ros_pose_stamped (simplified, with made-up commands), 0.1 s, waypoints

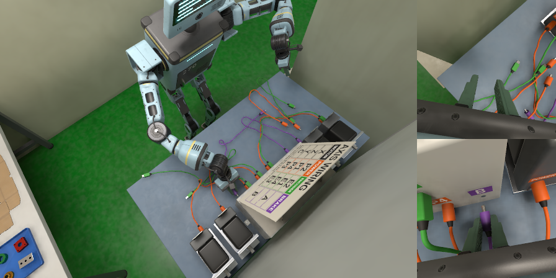R 724 -287 46, 50 0 -87, 0 -100 -1, 16. L 448 378 172, 34 24 -91, 58 -82 0, 31. Base. Camera 894 -494 1198, -37 23 -90, 64 76 -7
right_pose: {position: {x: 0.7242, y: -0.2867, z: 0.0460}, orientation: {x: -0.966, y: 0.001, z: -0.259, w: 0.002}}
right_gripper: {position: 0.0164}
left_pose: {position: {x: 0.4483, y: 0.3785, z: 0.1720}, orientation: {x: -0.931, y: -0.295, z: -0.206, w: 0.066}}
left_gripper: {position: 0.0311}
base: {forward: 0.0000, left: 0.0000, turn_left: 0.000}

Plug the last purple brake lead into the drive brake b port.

right_pose: {position: {x: 0.7317, y: -0.2888, z: 0.0474}, orientation: {x: -0.966, y: 0.001, z: -0.259, w: 0.002}}
right_gripper: {position: 0.0004}
left_pose: {position: {x: 0.4483, y: 0.3786, z: 0.1717}, orientation: {x: -0.931, y: -0.295, z: -0.206, w: 0.066}}
base: {forward: 0.0004, left: -0.0005, turn_left: 0.000}
